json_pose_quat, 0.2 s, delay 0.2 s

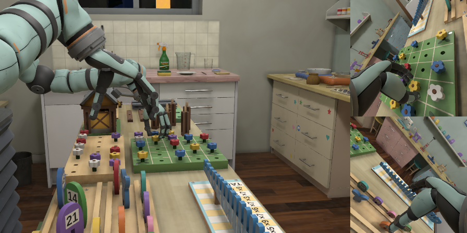R 430 -183 198, 0 0 -100, 100 0 0, 81, tips 13 -10 103, 18 89 104, 3 90 105. L 530 274 34, 0 0 -100, -77 64 0, 33, tips 12 -17 104, 20 -62 105, 6 -63 106. Base. Camera 424 -813 334, 15 96 -22, 99 -15 0
{"right": {"position": [0.430, -0.183, 0.198], "rotation": [0.001, -0.707, -0.707, 0.001], "gripper": 0.081, "thumb": [0.013, -0.010, 0.103], "index": [0.018, 0.089, 0.104], "middle": [0.003, 0.090, 0.105]}, "left": {"position": [0.530, 0.274, 0.034], "rotation": [0.002, 0.422, -0.907, -0.001], "gripper": 0.033, "thumb": [0.012, -0.017, 0.104], "index": [0.020, -0.062, 0.105], "middle": [0.006, -0.063, 0.106]}, "base": [0.000, 0.000, 0.000]}

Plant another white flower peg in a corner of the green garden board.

{"left": {"position": [0.470, 0.289, 0.054], "rotation": [0.001, 0.441, -0.897, -0.002], "gripper": 0.035, "thumb": [0.012, -0.016, 0.104], "index": [0.020, -0.063, 0.105], "middle": [0.006, -0.064, 0.106]}}
